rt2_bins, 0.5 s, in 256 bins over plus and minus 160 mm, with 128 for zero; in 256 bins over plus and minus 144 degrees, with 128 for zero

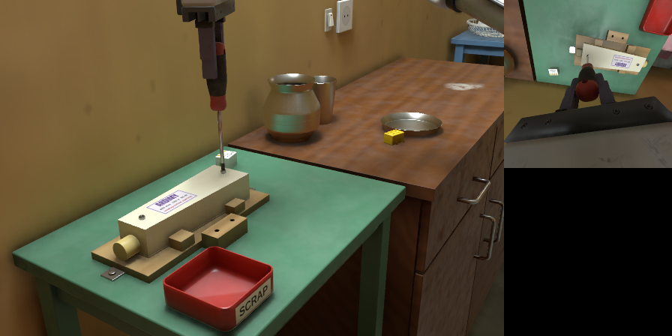R 753 149 1007, 0 0 -100, -39 92 0, 31. Base. Camera 243 770 1179, 54 -75 -39, -82 -57 -3

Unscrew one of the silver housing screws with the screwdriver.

0 125 131 128 128 128 183 205 128 128 128
